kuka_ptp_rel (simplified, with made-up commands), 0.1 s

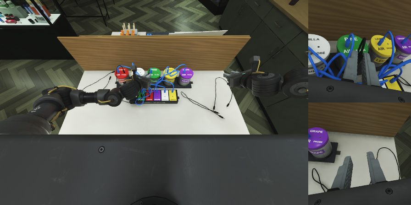R joints 84 81 -102 132 -28 -47 -85, 517 -419 267, 80 0 -60, 19 -95 26, 28. L joints 52 30 -92 116 26 -59 -122, 566 38 203, 82 -40 -40, -40 -91 9, 9. Torso joints 831. Base. Head 0 63. Camera 113 0 707, 46 0 -89, 0 -100 0

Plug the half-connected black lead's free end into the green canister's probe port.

R: PTP_REL {A1 0.00, A2 -0.05, A3 0.01, A4 0.02, A5 -0.05, A6 -0.07, A7 0.05}
L: PTP_REL {A1 0.51, A2 -3.98, A3 -0.35, A4 -5.83, A5 2.33, A6 -0.68, A7 -1.04}
L: GRIP(0.4)
